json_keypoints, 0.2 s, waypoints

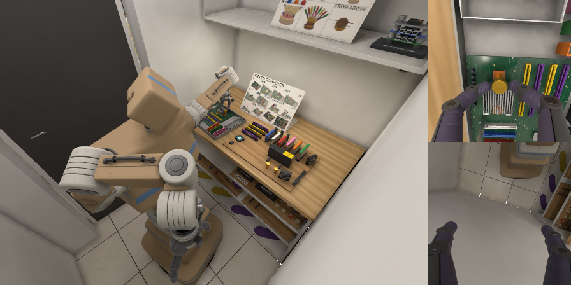R 404 -243 379, 0 0 -100, 0 100 0, 126, tips 0 -74 146, 0 74 147. L -66 733 71, 0 0 -100, -23 -97 1, 28, tips 0 23 146, 0 -22 147. Base. Camera 560 -347 953, -40 59 -70, 84 54 -3
{"right": {"points": [404.5, -242.6, 499.2, 404.2, -315.7, 379.3, 404.2, -169.6, 379.2], "thumb": [0.0, -74.4, 146.1], "index": [0.0, 73.6, 146.7]}, "left": {"points": [-65.4, 734.0, 190.5, -71.2, 710.2, 70.7, -60.5, 756.7, 70.4], "thumb": [0.0, 22.6, 145.9], "index": [0.0, -21.7, 146.7]}, "base": [0.0, 0.0, 0.000]}

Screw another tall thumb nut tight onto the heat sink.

{"right": {"points": [404.2, -242.7, 499.4, 404.0, -315.7, 379.3, 404.1, -169.6, 379.4]}, "left": {"points": [-64.4, 733.8, 196.9, -70.3, 709.3, 77.0, -59.3, 757.1, 76.8], "index": [0.0, -22.2, 146.6]}, "base": [0.1, -0.1, 0.000]}
